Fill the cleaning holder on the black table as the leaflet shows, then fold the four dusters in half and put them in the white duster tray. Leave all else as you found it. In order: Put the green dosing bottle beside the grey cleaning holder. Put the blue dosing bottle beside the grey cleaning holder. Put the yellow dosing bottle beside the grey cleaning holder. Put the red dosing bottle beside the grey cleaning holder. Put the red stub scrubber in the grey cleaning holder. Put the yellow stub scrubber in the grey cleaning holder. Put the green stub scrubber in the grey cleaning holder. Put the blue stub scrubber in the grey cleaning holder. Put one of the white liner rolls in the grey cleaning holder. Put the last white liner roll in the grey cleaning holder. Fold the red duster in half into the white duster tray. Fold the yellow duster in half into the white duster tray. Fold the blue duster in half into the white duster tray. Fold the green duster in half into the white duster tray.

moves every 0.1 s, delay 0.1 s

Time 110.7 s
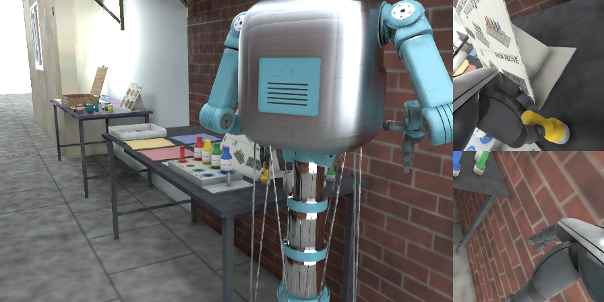C512 R648582586500600500540500592096t515488623i521606624m504606625e627531492 L540603672500600500512500401016t515472624i521441626m504440625e491543596

Lt501492498
hold
hold
L500495500
L499489500
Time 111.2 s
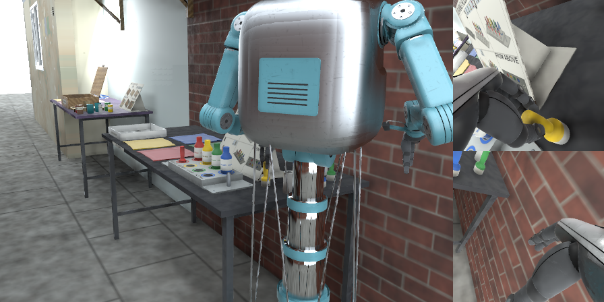C512 R648582586500600500540500592096t515488623i521606624m504606625e627531492 L540603672500600500512500401015t515471624i522441626m504441625e491543596

L499481499
L498474499
L497467499
L494464499
L484467497500497500500
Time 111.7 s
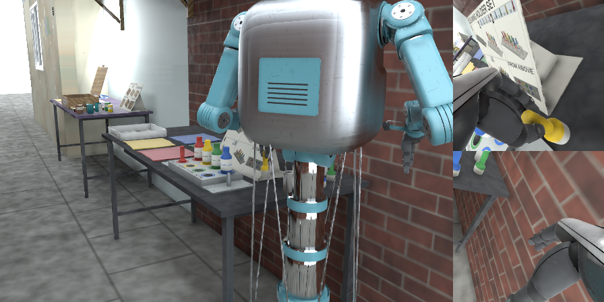C512 R648582586500600500540500592096t515488623i521606624m504606625e627531492 L539590672500600500512500401015t515471624i522441626m504441625e489542596

L474473496499495500500t500491498i499506498e483491495
L466482495499493501500i499507498e479488491
L461491495500492501500i499506498e479486486
L460495494500492500500t501493499i500505499e479484483
L460496495500492500500
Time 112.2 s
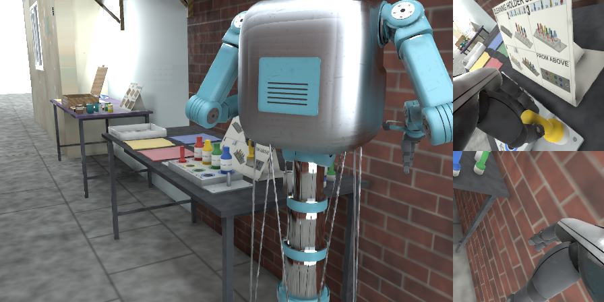C512 R648582586500600500540500592096t515488623i521606624m504606625e626531492 L523579669500600500523500403015t514471624i521441626m504441625e480537591

L459496497500492501500
L459497500500492501500t501492498i499506498
L460498505500493500500t501493498
L460500509500494500500
L461501513500494501500i500505498e486489503
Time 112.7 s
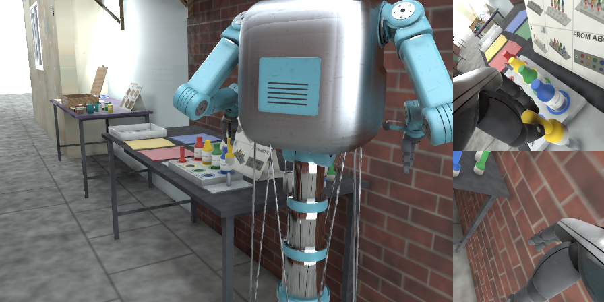C512 R648582585500600500540500592096t515488623i521606624m504606625e626531492 L501577669500600500536499407015t514471624i521442626m504441625e471529584

L463502516500494501500t501492498e487492508
L465502521500494500500e490496513
L468502525501495500500e491498517
L472502529
L475503532
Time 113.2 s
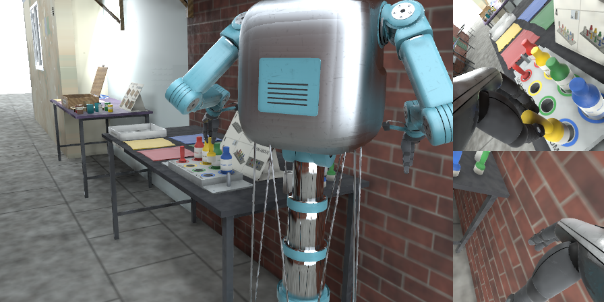C512 R648582586500600500540500592096t515488623i521606624m504606625e627531492 L481579680500600500545500411015t514471624i522441626m504441625e464525589

L478503535t501491498i499506498
L480503536i499507498m501503499
L480503536t501490498
L481503535
L481503535e497494533
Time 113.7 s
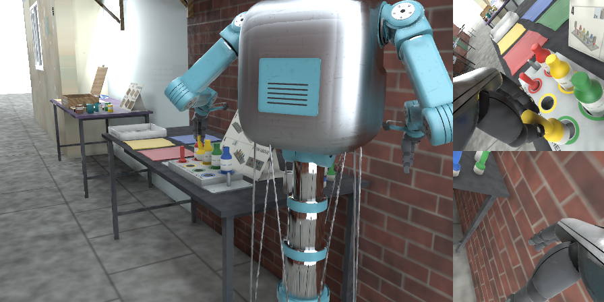C512 R648582586500600500540500592096t515488623i521606624m504606625e627531492 L470581699500600500545500411015t514471624i521441626m504441625e461524605

L481503536m500503498
L480504536
L481507534
L486512526
L491517517
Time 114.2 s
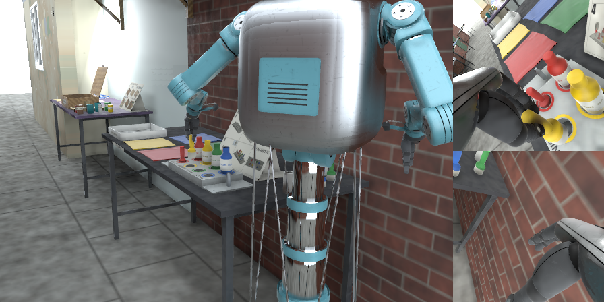C512 R648582586500600500540500592096t515488623i521606624m504606625e627531492 L459584718500600500545500411015t514471624i521441626m504440625e462522623

L495516508
L498512503
L500507501
hold
hold
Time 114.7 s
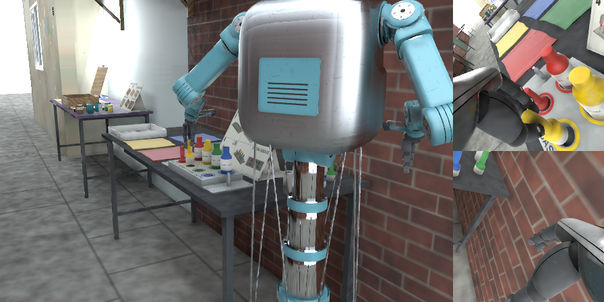C512 R648582586500600500540500592096t515488623i521606624m504606625e627531492 L457590722500600500545500411015t514471624i521441626m504440625e465523629

hold
L500501500
L501504500
L502505500
L501506500
L501506500
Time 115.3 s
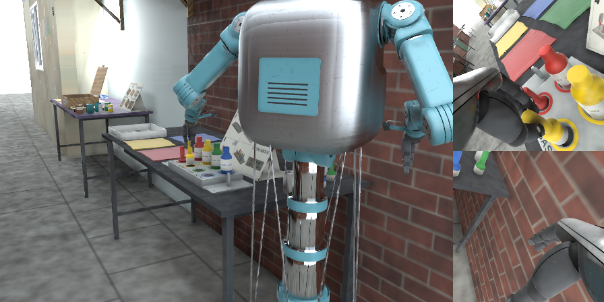C512 R648582586500600500540500592096t515488623i521606624m504606625e627531492 L458591722500600500545500411015t514471624i521441626m504440625e466524629

L501505500
L500505500
L500506500
L500506500
L500505500
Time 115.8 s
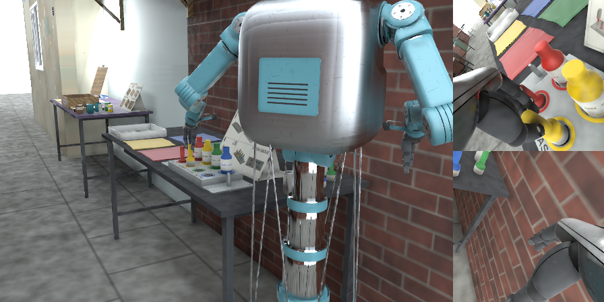C512 R648582586500600500540500592096t515488623i521606624m504606625e627531492 L458595722500600500545500411015t514471624i521441626m504440625e467525630

L500505500
L500506500t502490497m500503499
L500506500
L500506500
L500505500t501493498i500505498m500502499
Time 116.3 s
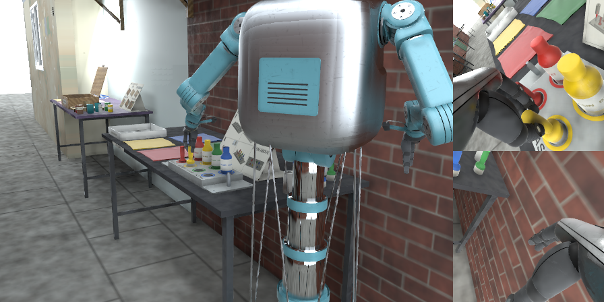C512 R648582586500600500540500592096t515488623i521606624m504606625e627531492 L458598722500600500545500411015t515470624i521441626m504440625e469526631

L500505500
L500505500
L500504500m500502500
L500503500
L500502500
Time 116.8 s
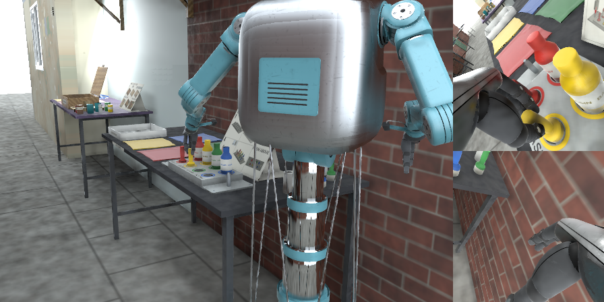C512 R648582586500600500540500592096t515488623i521606624m504606625e627531492 L458600722500600500545500411015t515471624i522441626m504440625e470527632

L500502500
L500502500
L500502500
L500503500
L500503500
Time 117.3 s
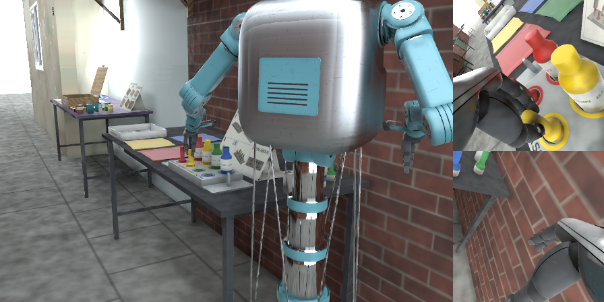C512 R648582585500600500540500592096t515488623i521606624m504606625e627531492 L458601722500600500545500411015t515471624i522441626m504440626e471527632

L500500500t501491498i499506499m500502499
hold
L499500500
Li499506498
hold
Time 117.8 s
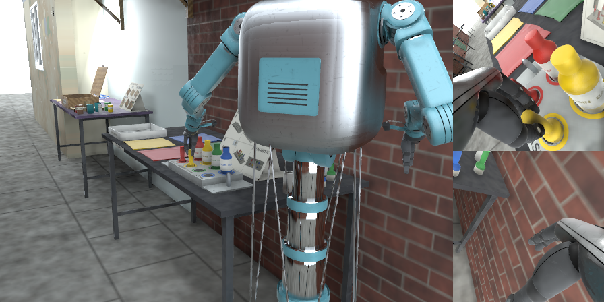C512 R648582586500600500540500592096t515488623i521606624m504606625e627531492 L458601722500600500545500411015t515471624i522441626m504441625e471527632

hold
Lt501494499i500504499
Lt500499500i500501500m500501500
Lt500501500i500499500m500499500
Lt500501500i500498500m500498500
Lt500502500i500498500m500497500
Lt500502500i500497500m500497500
Lt500506500i500492500m500492500
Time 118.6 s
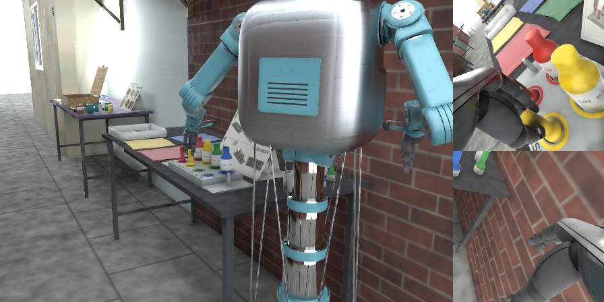C512 R648582586500600500540500592096t515488623i521606624m504606625e627531492 L458602722500600500545500411020t514473624i522439626m504438626e471527632

Lt501511500i500486499m500487500
Lt501512500i500485499m500486500
Lt501508500
Lt500502500
hold
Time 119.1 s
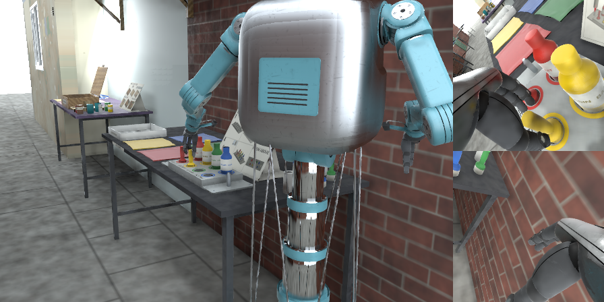C512 R648582586500600500540500592096t515488623i521606624m504606625e627531492 L458602722500600500545500411048t515485624i522423625m504423626e471527632

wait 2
L500495499
L500488499
L501478500
L501471499
L503464496
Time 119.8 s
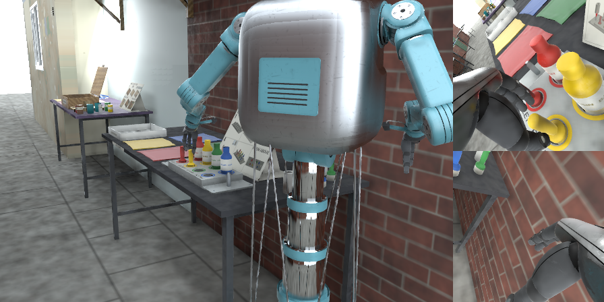C512 R648582586500600500540500592096t515488623i521606624m504606625e627531492 L458596722500600500545501411048t515484625i522422625m504422626e468526630

L506460491
L513470479499501500500
L520484468499503500500
L524494462499503500500
L525498460499503500500
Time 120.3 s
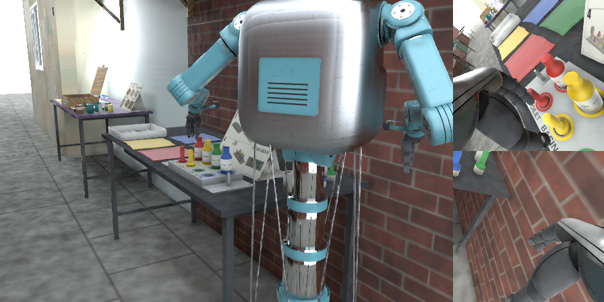C512 R648582586500600500540500592096t515488623i521606624m504606625e627531492 L463580713500600500543500410048t515484625i522422625m504422626e461522619

L525499460500503499500e498502465
L525499460500503499500e499500466
L527499461499503500500
L529499463499503500500
L531500466499504500500
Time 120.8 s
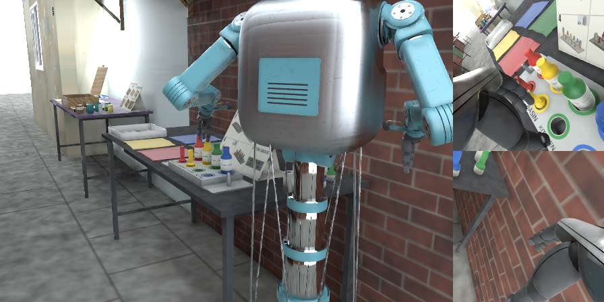C512 R648581586500600500540500592096t515488623i521606624m504606625e627531492 L477579692499600500538500408048t515484625i522422625m504422626e461524600

L535500470499504499500
L539500475499506499500
L542501480500509500500e508505493
L544501486500510500500e508507500
L545501490499509500500e511511506
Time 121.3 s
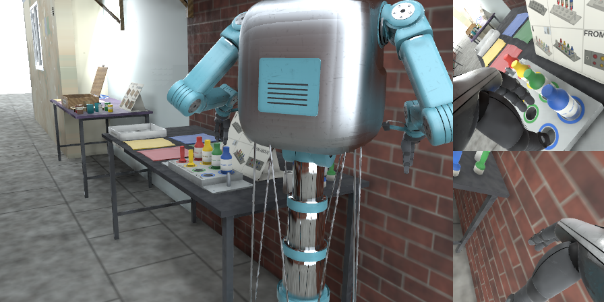C512 R648582585500600500540500592096t515488623i521606624m504606625e627531492 L497579676500600500528500404048t515484625i522422625m504422626e466526590

L546501493499509499500e514515510
L547501494500509499500e516516511
L547501495500509500500
L547501496500509500500
L547501497500509499500
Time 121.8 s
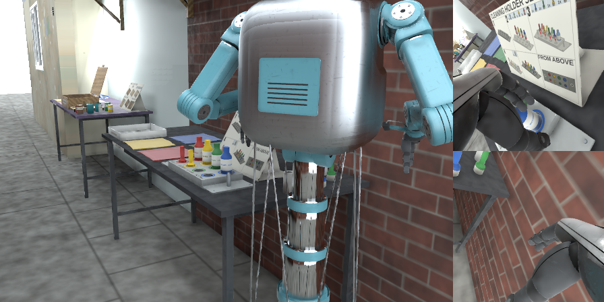C512 R648581586500600500540500592096t515488623i521606624m504606625e626531492 L522579672499600500512500401048t515484625i522422625m504422626e474534595

L547501498500509499500
L546502500499509500500
L546502503499509500500
L546502507500509499500
L546502510500508499500
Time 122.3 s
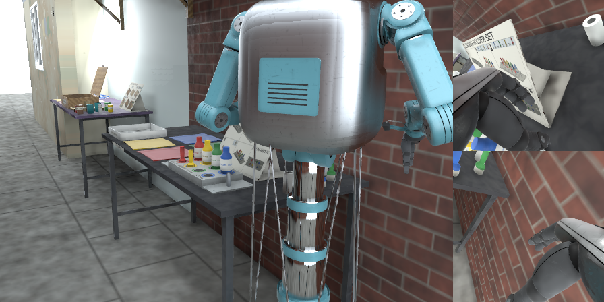C512 R648582585500600500540500592096t515488623i521606624m504606625e627531492 L548580672499600499495499400048t515484625i522422625m504422626e489543604

L545502512500508500500
L544502514500508500500e531505525
L544503515500507499500e530502527
L544503516500507499500e526498533
L544502516500507499500e525495534
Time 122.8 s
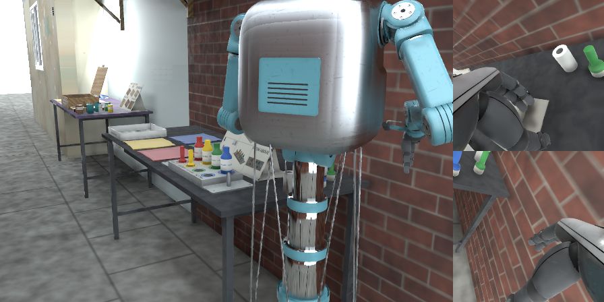C512 R648582586500600500540500592096t515488623i521606624m504606625e627531492 L573581679499600500480499402048t515484625i522422625m504422626e507547617

L544502517500507499500e525492536
L544503516500508499500e527491532
L543503516500508499500e527488532
L543505515500507499500e527484532
L541508516500506499500e528483527
